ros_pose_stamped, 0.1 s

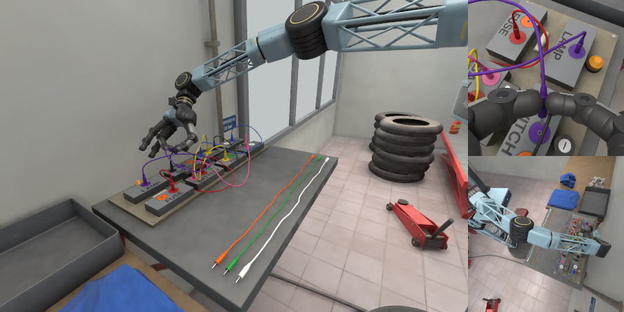R 902 -30 111, -15 72 -68, 98 20 0, 2, tips 0 -16 159, 30 94 176, 0 9 160, -30 94 176. Base. Camera 416 526 378, 39 -84 -39, -91 -40 -5
pose: {position: {x: 0.9024, y: -0.0302, z: 0.1109}, orientation: {x: -0.579, y: -0.711, z: -0.252, w: 0.309}}
gripper: {position: 0.0017}
thumb: {thumb_x: 0.0000, thumb_y: -0.0156, thumb_z: 0.1585}
index: {index_x: 0.0303, index_y: 0.0944, index_z: 0.1761}
middle: {middle_x: 0.0000, middle_y: 0.0094, middle_z: 0.1602}
ring: {ring_x: -0.0303, ring_y: 0.0945, ring_z: 0.1763}
base: {forward: 0.0000, left: 0.0000, turn_left: 0.000}

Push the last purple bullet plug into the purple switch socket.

pose: {position: {x: 0.9016, y: -0.0308, z: 0.0816}, orientation: {x: -0.595, y: -0.693, z: -0.266, w: 0.307}}
gripper: {position: 0.0001}
thumb: {thumb_x: 0.0000, thumb_y: -0.0041, thumb_z: 0.1512}
index: {index_x: 0.0303, index_y: 0.0952, index_z: 0.1761}
middle: {middle_x: 0.0000, middle_y: -0.0088, middle_z: 0.1485}
ring: {ring_x: -0.0303, ring_y: 0.0949, ring_z: 0.1761}
